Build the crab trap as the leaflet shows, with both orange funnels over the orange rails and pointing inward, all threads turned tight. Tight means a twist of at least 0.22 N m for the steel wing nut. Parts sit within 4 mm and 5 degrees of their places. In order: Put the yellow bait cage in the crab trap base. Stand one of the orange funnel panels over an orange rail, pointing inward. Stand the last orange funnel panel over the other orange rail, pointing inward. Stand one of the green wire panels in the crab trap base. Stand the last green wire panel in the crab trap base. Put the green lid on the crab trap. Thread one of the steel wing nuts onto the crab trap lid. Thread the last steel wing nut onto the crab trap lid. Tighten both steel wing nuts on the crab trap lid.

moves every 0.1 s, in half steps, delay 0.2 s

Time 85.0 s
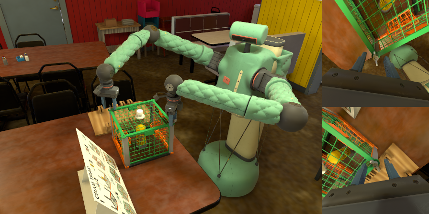C531 R429670525500600500402500521050e486594638 L516671492500600500533500595050e630623440

R502498504500410500500 L501498502500410500500
R502496504500396500500 L499496503500396500500e492490506
R501498502498390501500 L500498504500390500500
R501498502498392501500 L502496504500392500500e492488506
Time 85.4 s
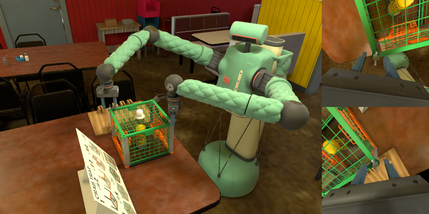C531 R429671525500600500401500486050e485596639 L516671492500600500498500600050e631621440

R500496504500390500500 L501496502500390500500
R502496504500392500500e490534482 L501496502500392500500e492486506
R503500503500390500500 L501496502500388500500
R503496501499392503500 L503496501498390501500e490488507
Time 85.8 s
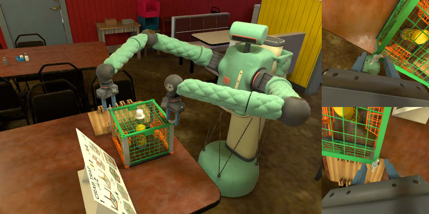C531 R429670525501600500443500418050e482602641 L516671493500600500425500566050e631617441

R501498502498390501500 L501498502498390501500e491484508
R500498504500390500500 L502496504500392500500
R500498504500392500500 L502496504500392500500e491484508
R503496501500392500500 L501496502500390500500
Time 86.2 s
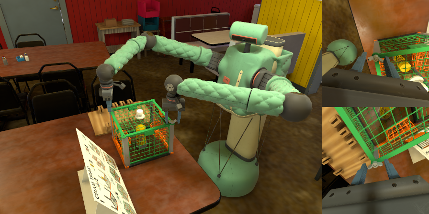C531 R429671525500600500524500403050e480606642 L516671492500600500401500488050e632612442

R503498501500390500500 L501496502500390500500
R501498502498392501500e495528483 L501498502500392500500e489484509
R501498502498392501500 L501496502498392501500
R502496504500392500500 L502496504498392501500e488480512
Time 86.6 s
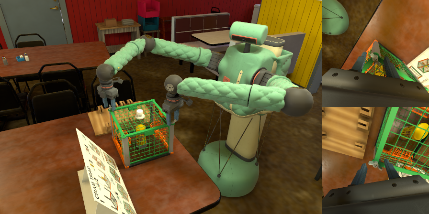C531 R429671525500600501588500452050e478611643 L516671492501600500442501418050e632608444

R502498504500392500500 L502498504500394500500
R501496502500390500500 L501498502500390500500e488480512
R501498502500390500500 L501496502500390500500
R502496504498392501500 L501496502500392500500e487476514
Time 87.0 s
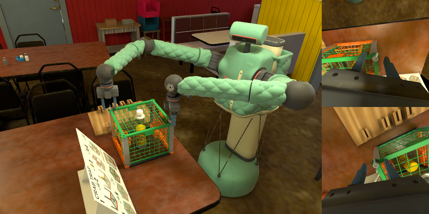C531 R429671525500600500595500532050e477615643 L516671493500600500521500402050e633602446

R503496503498390501500 L503496501500390500500
R501498502501392502500e500520478 L502496504500392500500
R503498501500390500500 L502498504500390500500
R503496501500390500500 L501498502500390500500e483470522
